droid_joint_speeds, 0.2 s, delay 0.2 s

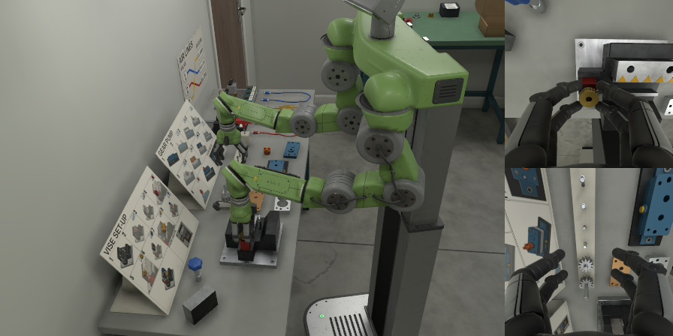R joints 26 -17 81 38 135 128 -57, 462 -381 131, 0 1 -100, -97 25 1, 69, tips 19 -43 147, 18 43 147, -18 43 147, -18 -43 146. L joints -23 -25 87 37 43 -123 141, 446 37 118, -1 0 -100, -27 -96 1, 20, tips 18 18 147, 18 -18 147, -18 -18 147, -18 18 147. Torso joints 824. Base. Camera 448 1146 1196, -3 -81 -59, -99 9 -7

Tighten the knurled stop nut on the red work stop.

[0.00, 0.00, 0.00, 0.00, 0.00, 0.00, 0.00, 0.44, 0.000, 0.000, 0.000, 0.000, 0.000, 0.000, 0.000, 0.000, 0.000, 0.000, 0.000, 0.000, 0.00, 0.00, 0.00, 0.00, 0.00, 0.00, 0.00, 0.87, 0.000, -0.015, 0.000, 0.000, 0.015, 0.000, 0.000, 0.016, 0.000, 0.000, -0.018, -0.002, 0.000, 0.000, 0.000, 0.00]
